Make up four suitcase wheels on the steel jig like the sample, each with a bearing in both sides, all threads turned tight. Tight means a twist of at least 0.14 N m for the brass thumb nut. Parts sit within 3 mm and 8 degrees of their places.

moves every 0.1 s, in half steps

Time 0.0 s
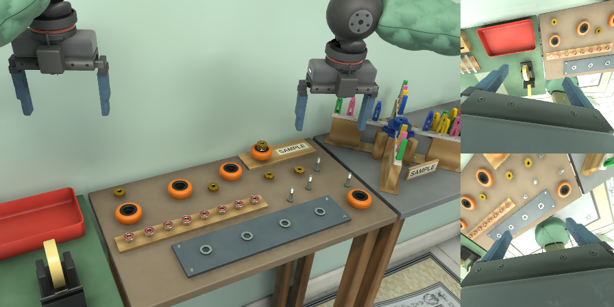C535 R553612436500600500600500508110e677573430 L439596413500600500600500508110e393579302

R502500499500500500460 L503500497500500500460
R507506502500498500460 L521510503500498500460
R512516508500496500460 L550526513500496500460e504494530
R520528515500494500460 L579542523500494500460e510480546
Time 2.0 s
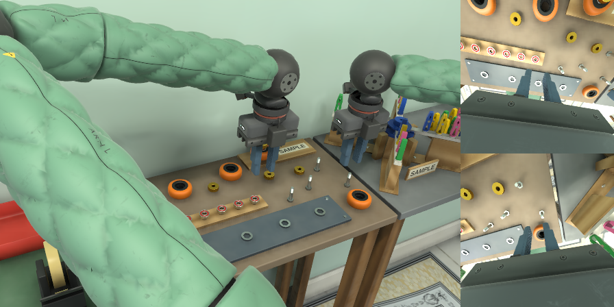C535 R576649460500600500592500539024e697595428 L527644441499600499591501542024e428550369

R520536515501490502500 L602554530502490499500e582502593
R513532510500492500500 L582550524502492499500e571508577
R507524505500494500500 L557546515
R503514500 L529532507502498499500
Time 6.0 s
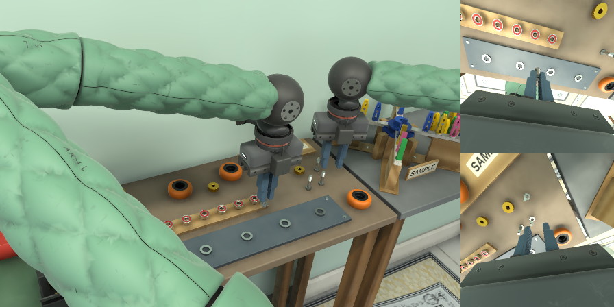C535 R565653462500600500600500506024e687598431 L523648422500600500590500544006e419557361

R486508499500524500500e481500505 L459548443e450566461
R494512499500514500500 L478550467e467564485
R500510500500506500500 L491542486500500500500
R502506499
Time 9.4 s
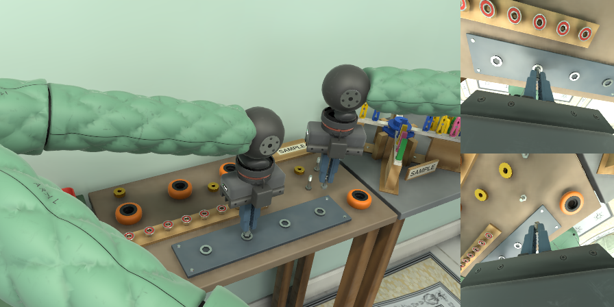C535 R558650441500600501600500495006e684595432 L517657414500600500590500543006e411568355

R489548436e488522505
R495546465e493526504
R500530487e501518502
hold
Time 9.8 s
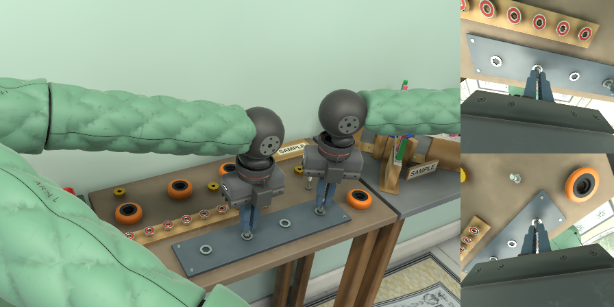C535 R557658435500600500600500495006e682599433 L517657415500600500590500543006e411568356

hold
hold
R502504499 L502504496
R501508502 L503508497
R500514500 L502512499
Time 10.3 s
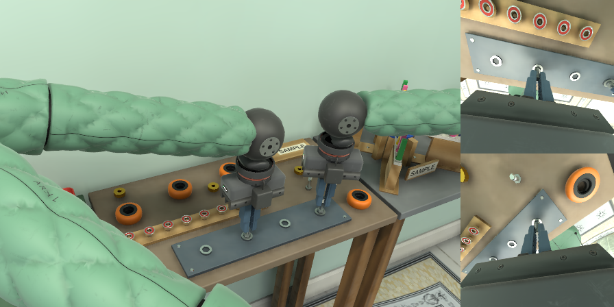C535 R557658435500600500600500495006e682599433 L517658414500600500590500543006e411568356

R502514499 L502514499
R502510499
R502504499
hold
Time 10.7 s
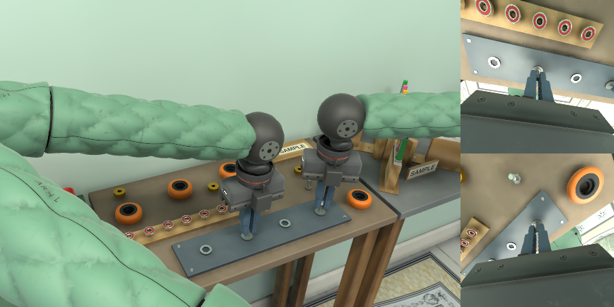C535 R557660435500600500600500495006e682600433 L517660414500600500590500543006e411569356

hold
R502500499
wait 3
R502500499500500500518 L502502499500500500518
hold
hold
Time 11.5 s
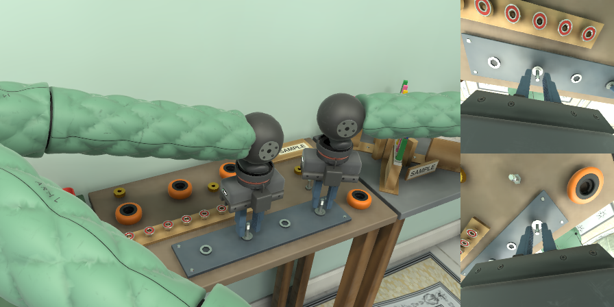C535 R557660435500600500600500495024e682600433 L517660414500600500590500543024e411569356

hold
R503490497501496502500 L502488499
R503460497501488502500 L502456499
R513436494500478500500 L512432508
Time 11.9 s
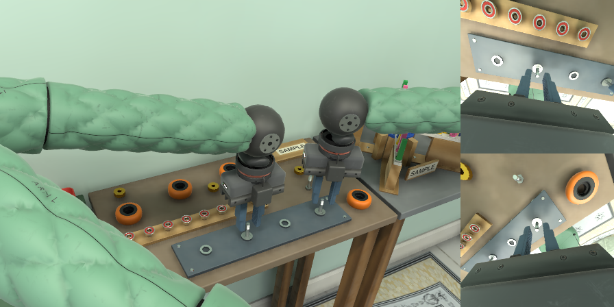C535 R557655435500600500600500500024e683599433 L517654415500600500590500543024e411568355

R539434481500468500500 L533434530e531458529
R568456470500462500500 L554456556500502500500
R590486462500460500500 L572480575
R599510457500460500500e592508463 L576498583500502500500
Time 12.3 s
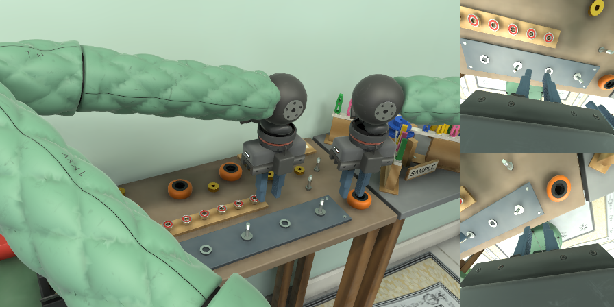C535 R571647429500600501596500527024e694595429 L528647427500600500591500542024e420560365

R598524456499460498500e596512460 L577506584501502502500
R589524458499464498500 L576506583
R574522465500476500500 L578506586500502500500e584494586
R549514478500488500500 L577506584e584498581
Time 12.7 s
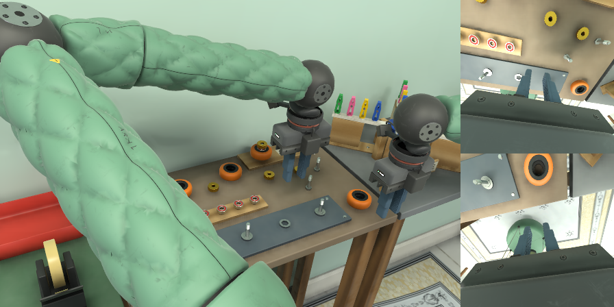C535 R588652422500600501588500547024e712597421 L543647445500600499591501541024e436558383

R525508490 L575512581502502499500e582504575
L562522569
L538536544
L517540517
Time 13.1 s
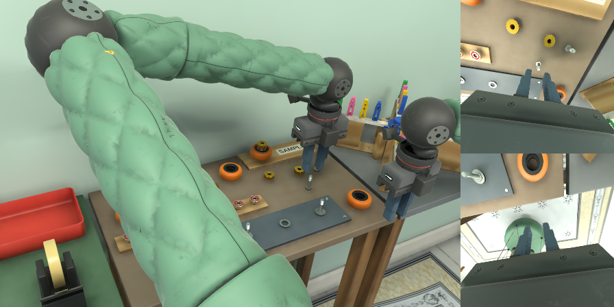C535 R590652421500600500588500548024e715598419 L554653457500600499591501540024e450560396

L503528503
hold
hold
hold
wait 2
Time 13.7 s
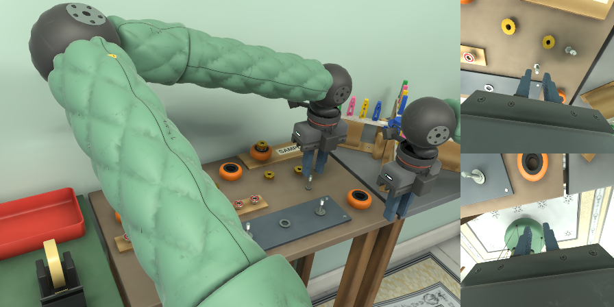C535 R590652421500600500588500547024e715598419 L554655457500600500591500540024e450562397

R497500497
L499500498
hold
R499502498
hold
L500502497
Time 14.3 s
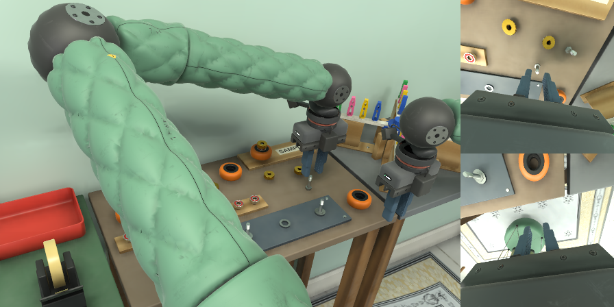C535 R589652421500600500588500548024e715598419 L554655457500600500591500540024e450562397

L499514498
L499528498
L499534498e509514511
L502530499
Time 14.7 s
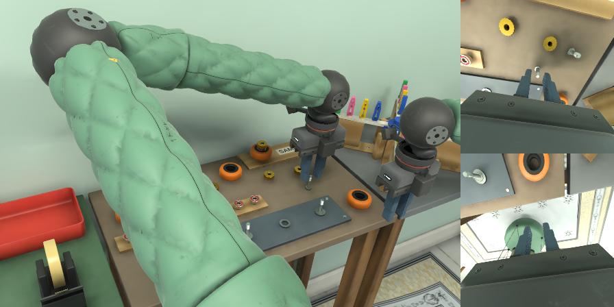C535 R589652421500600500588500548024e715598419 L554659457500600500591500540024e451564398

L502518499
hold
hold
hold
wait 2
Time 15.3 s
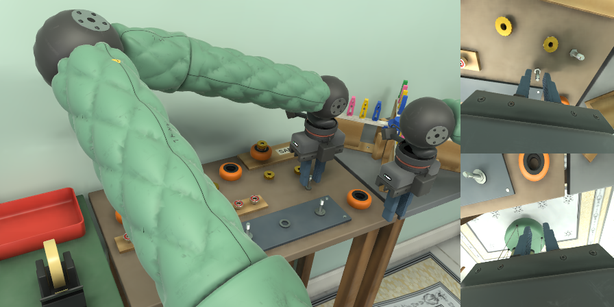C535 R589652421500600500588500547024e715598419 L554662457500600500591500540024e451564398

hold
L502502499
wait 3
L499500498500500500476
hold
